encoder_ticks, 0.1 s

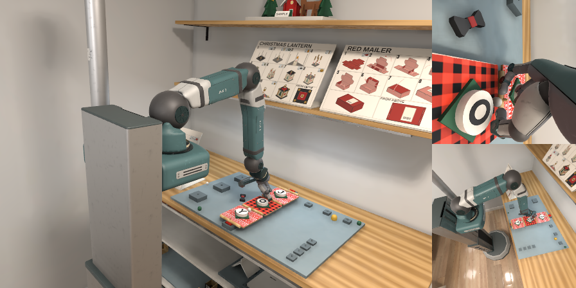R joints -1 70 101 -33 -48, 617 -2 929, 25 -44 -86, 78 62 -9, 10, tips 14 28 107, 27 61 106, 7 44 64. Torso joints 904. Base. Camera -485 -718 1582, 68 66 -30, 71 -70 5
2032,2841,3196,1677,1498,10,14,28,107,27,61,106,7,44,64,904,0,0,2048

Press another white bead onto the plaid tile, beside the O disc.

2034,2829,3205,1680,1497,10,16,29,107,21,65,108,7,43,71,905,0,0,2048
